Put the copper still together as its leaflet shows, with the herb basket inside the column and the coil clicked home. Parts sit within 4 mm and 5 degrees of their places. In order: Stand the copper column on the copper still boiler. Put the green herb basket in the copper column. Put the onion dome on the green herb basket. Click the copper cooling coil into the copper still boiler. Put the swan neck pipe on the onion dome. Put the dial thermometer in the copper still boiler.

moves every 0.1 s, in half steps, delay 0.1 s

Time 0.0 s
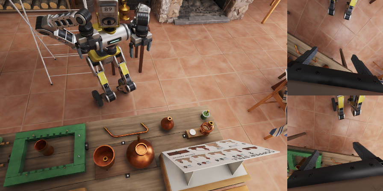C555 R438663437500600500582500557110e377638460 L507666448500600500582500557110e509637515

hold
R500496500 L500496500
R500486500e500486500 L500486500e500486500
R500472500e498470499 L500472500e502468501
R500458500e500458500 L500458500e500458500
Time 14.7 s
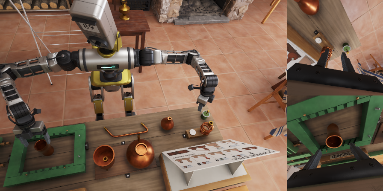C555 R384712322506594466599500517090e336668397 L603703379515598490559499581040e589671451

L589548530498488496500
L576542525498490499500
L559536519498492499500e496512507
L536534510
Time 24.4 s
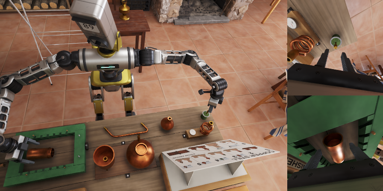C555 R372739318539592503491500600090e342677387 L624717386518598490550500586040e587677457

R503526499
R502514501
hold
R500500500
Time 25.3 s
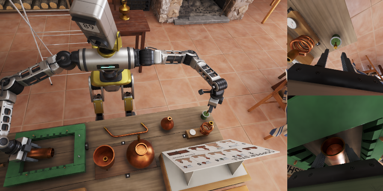C555 R372744318539592503491500600058e342679387 L624717386518598490550500586040e587677457

R500496500500500500490
R500484500498500499490
R503468499495496501500
R507446500491492504500
R513428501489488507500
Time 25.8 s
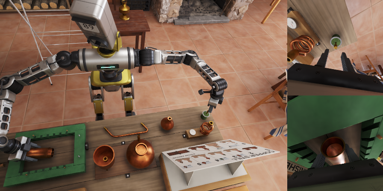C555 R372742318539592503491501600058e342678388 L624717386518598490550500586040e587677457

R527422505485484510500
R544422505480482509500
R559434507478480510500
R568446511477478512500
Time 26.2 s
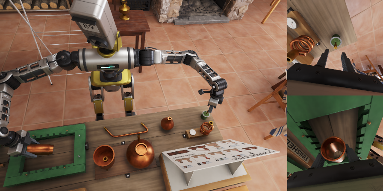C555 R378725319532595495479512597058e339673391 L624717386518598490550500586040e587677457

R579460512476476513500
R583470513476476513500
R583476513477476512500
R579478512477478512500e513498475
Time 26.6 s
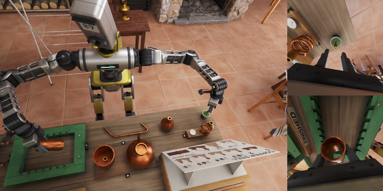C555 R394716321524596483461526588058e340672389 L624717386518598490550500586040e587677457

R577478511476478513500
R577478511476476513500
R577480511476476513500
R574480512476476513500
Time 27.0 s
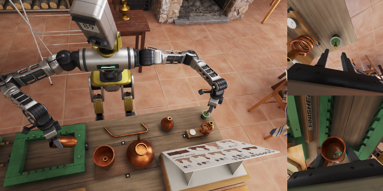C555 R411711324518593469443536574058e344673382 L624717386518598490550500586040e587677457

R573478511476476513500
R574478509477476512500
R575480508477476512500
R575480508476476513500
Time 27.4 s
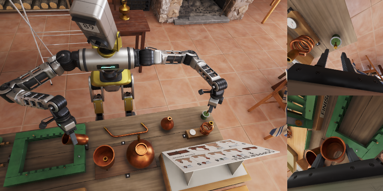C555 R426707326516589457429541558058e352675372 L624717386518598490550500586040e587677457

R573480507476476513500
R574478505474476512500
R574478505476476513500
R577476504476476513500
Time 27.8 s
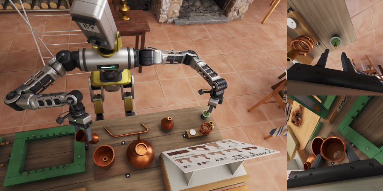C555 R444703327516580442415542533058e364675361 L624717386518598490550500586040e587677457

R578478502476478513500
R579478501474478512500
R581476497474476512500
R582476496476476513500
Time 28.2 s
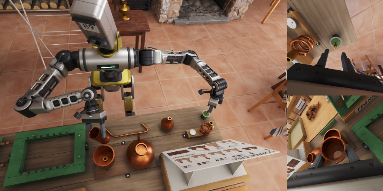C555 R461698328519570431407536511058e380673353 L624717386518598490550500586040e587677457

R584476492476476513500
R585476490476476513500
R588474485476476513500
R592474478474476512500
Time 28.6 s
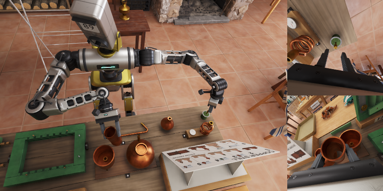C555 R479693326526559423404526488058e396669349 L624717386518598490550500586040e587677457

R595474473474476512500
R596476469476476513500
R590478467478478513500
R580482471482482510500
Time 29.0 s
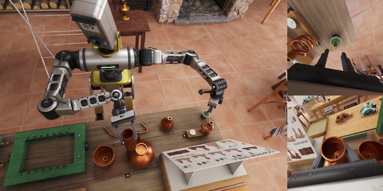C555 R499688320534547419406512468058e410664348 L624717386518598490550500586040e587677457

R562500479487486506500 L500508500500496500500
R542516485491490504500 L500518500500492500500
R521526492493494503500 L500530500500490500500
R509526496495496501500 L500538500500490500500
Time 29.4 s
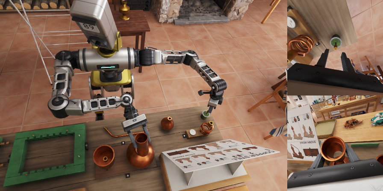C555 R512687316540541418410503457058e420663349 L624719386518598490549500587040e587677457

R503518499 L502536501
L503528499e502488501
L501516498e501488503
Le500498500
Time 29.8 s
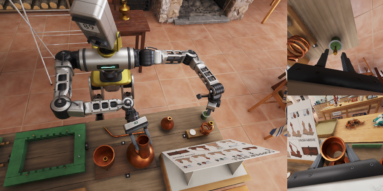C555 R515691315541539418411500455058e421665349 L624727386518598492544499590040e587675457

hold
hold
hold
R499500502503500502500
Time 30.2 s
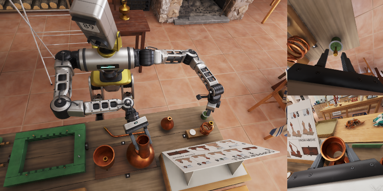C555 R515691315541539418411500455058e421665349 L624727386518598492544500590040e587675457

R499500502510500503500
R499498502515500507500
R498500503518500509500
R497502505520500510500
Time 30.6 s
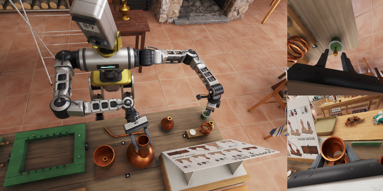C555 R514692315540545420411501455058e421664349 L624727386518598492544500590040e587675457

R499502506520500510500
R499502506520500510500
R499502506520500510500
R497502505516500508500
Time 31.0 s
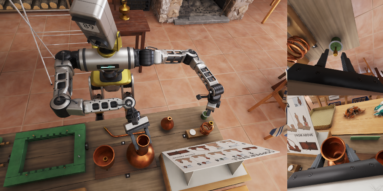C555 R514692316536560429411501455058e422662349 L624727386518598492544500590040e587675457

R498500503511500504500
hold
hold
hold
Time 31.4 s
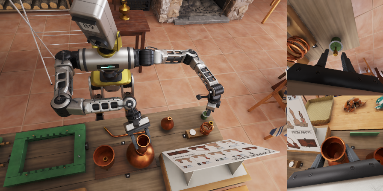C555 R514693317534567434410501455058e423661350 L624727386518598492544500590040e587675457

R499500502
hold
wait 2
R500502500
R501506498
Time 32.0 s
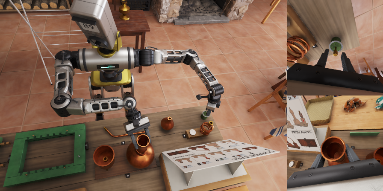C555 R514693317534567434410501455058e423661350 L624727386518598492544500590040e587675457

R501508498
R500510500
R499510502
R500510500
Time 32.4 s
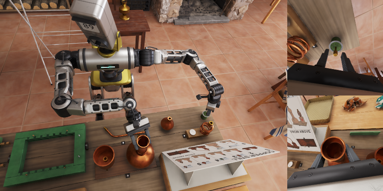C555 R514695317534567434410501455058e423662350 L624727386518598492544500590040e587675457

R500510500
R500510500
R500510500
R500510500
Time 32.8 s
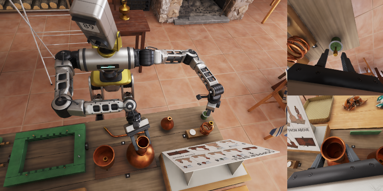C555 R514697317534567434410501455058e423663350 L624727386518598492544500590040e587675457

R499510502
hold
hold
R500500500500500500500
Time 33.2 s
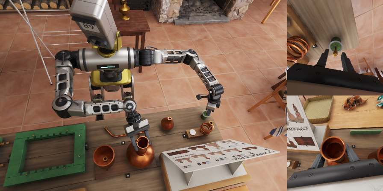C555 R514699317534567434410501455058e423664350 L624727386518598492544500590040e587675457

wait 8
R500500500500500500525 L500500500500500500460
hold
hold
hold
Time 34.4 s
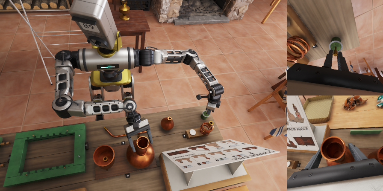C555 R514699317534567434410501455083e423664350 L624727386518598492544500590011e587675457

R499498502 L500496500
R494492510 L496484500
R487482522 L489470496500504500500
R481466535 L473460491500506500500
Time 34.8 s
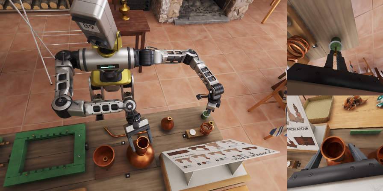C555 R513698318534567434410501455083e423664350 L624726386518598492544500590011e587675457

R476456544 L455458482500510500500
R473456545502502501500 L434456474500514500500
R468462534503504499500 L418454469500518500500
R460478520504506498500 L413452466499520502500e505494484
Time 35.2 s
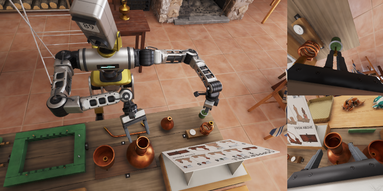C555 R508690327534567434410501456083e419659349 L615717382518598490550500586011e588674457

R445494507505510499500 L411452465499522502500
R429506495508514498500 L409450464500524500500
R414510488509518496500 L408450466502524501500
R402512485510522495500 L410452467502526501500
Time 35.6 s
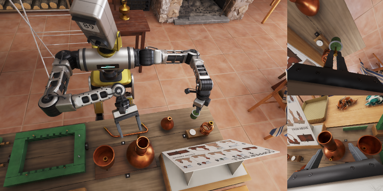C555 R499687329531569434408504461083e410658348 L598708376516598487562500578011e589670452

R396514487513526494500 L411452465500526500500
R394514486513528494500 L411452465500526500500
R394514486515528495500 L410450463499528502500
R394514486516528493500 L412452461499528502500
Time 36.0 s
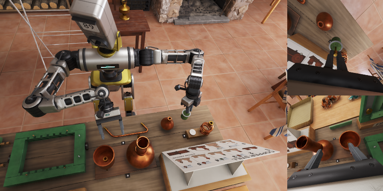C555 R475690326522574436403512481083e393662349 L576696368514598485577499563011e591661442

R394516486516530493500 L413452459500528500500e489434440
R393516487515530495500 L415452456500528500500
R395516488515530495500 L417452452499528502500
R397516489514528492500 L416454450499528502500
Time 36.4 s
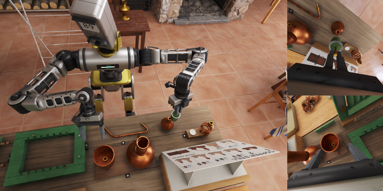C555 R452693323512580441402518504083e374665355 L557686359510598482589499546011e588647428

R396514487514528492500 L417454448500528500500
R395516488515526495500 L420454443500526500500e455444431
R398516488512524496500 L425454439499524502500e449448434
R402514488512522496500 L428456433499524502500e444456434
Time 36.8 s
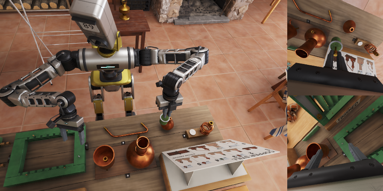C555 R429697320505585448406521526083e358667365 L539676347506598481596499526011e580635413

R411512489509520496500 L431458428500524500500
R429514490507514497500 L436460424500522500500
R449518495505510499500 L441464427498520499500
R472522497503506499500 L449470434497516501500
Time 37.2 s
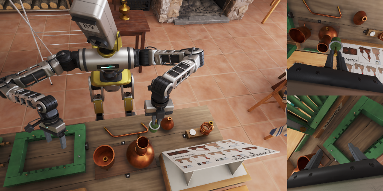C555 R410700318501589454411522540083e348668376 L524666332502598481600500509011e567627398

R488522497 L457478444497512501500
R496512500 L469498458500510500500
L479514473500508500500
R502500501 L489526487
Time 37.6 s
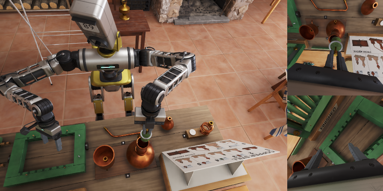C555 R406704318500589455412522543083e345669379 L514662320500598480600500499011e555625388

L496524495
L500516500
hold
hold
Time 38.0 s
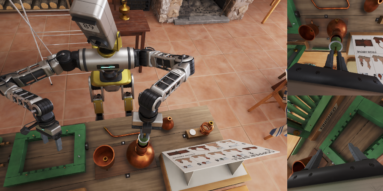C555 R406704318500589455412522543083e345669379 L512667318499598480600500497011e555627386

L500498500
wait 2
L501508498
L501520498e503502502
L501536498e507506500
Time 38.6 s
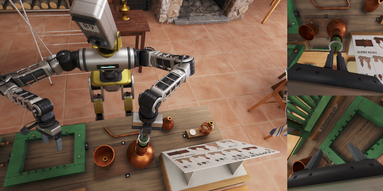C555 R406704318500589455412522543083e345669379 L513668318499598480600500497011e555628386

L500544500500502500500
L500552500
L500554500500500500500
L500544500
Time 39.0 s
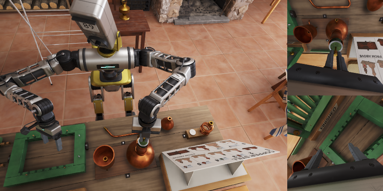C555 R406704318500589455412522543083e345668379 L513678318499598480600500496011e557630385

L500532500
L500524500
L500520500
L500512500
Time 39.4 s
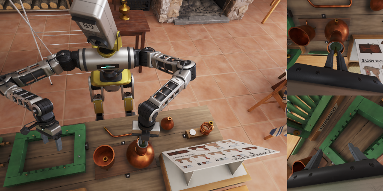C555 R406704318500589455412522543083e345668379 L513685318499598480600500497011e558633385

hold
hold
L500500500500500500540
L500500500500500500540
L500500500500500500540
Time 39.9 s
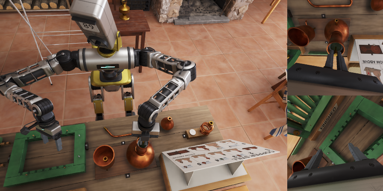C555 R406704318500589455412522543083e345668379 L513686318499598480600500497013e559634384

L500500500500500500511
L500496500
L500486500
L499472502
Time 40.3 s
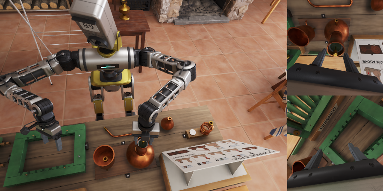C555 R406704318500589455412522543083e345668379 L513686318499598480600500497055e559634384

L500462504
L503460511
L507476523500502500500
L512492535e521490527
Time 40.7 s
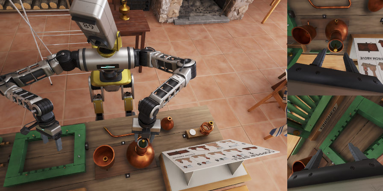C555 R406704318500589455412522543083e345668379 L513679319499598480600500497055e558631386

L516508551500502500500
L520518568500502500500
L527526579500504500500
L535532586500506500500
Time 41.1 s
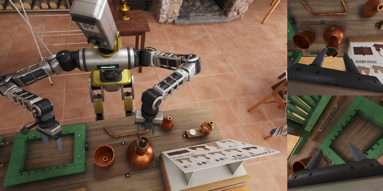C555 R406704318500589455412522543083e345669379 L516679329499598480600500495055e566631393

L543538584502506501500
L551542578503506499500e556532571
L559546568501506498500
L567548559500506500500
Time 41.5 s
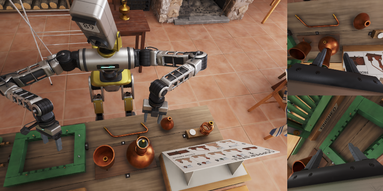C555 R406704318500589455412522543083e345669379 L524686345498598480600500491055e579637408

L574550551502504501500
L575552545503504499500
L576552541501504498500
L573550537501504498500
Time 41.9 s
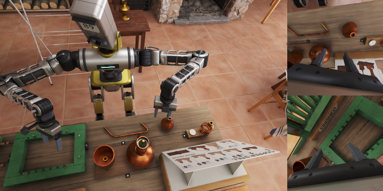C555 R406704318500589455412522543083e345669379 L539697358497598480599500487055e588650425

L562546533500504500500
L547540523
L527534514501502498500
L510528506
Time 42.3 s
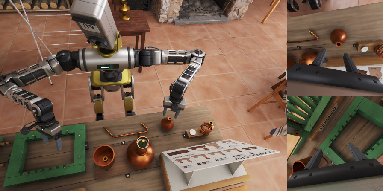C555 R406704318500589455412522543083e345669379 L554708366496598480599500484055e591661440

L503516502
hold
hold
hold
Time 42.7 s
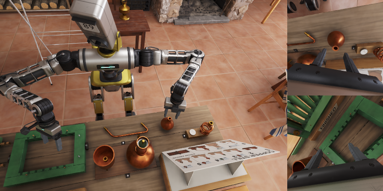C555 R406704318500589455412522543083e345669379 L555712367497598480599500484055e591662441

L499512497
L498526496
L498540496
L499546497
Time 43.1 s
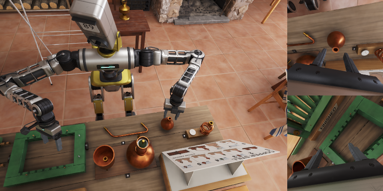C555 R406704318500589455412522543083e345669379 L555716366497598480599500484055e591662441

L499542497
L499530497
L501514498
L500504500
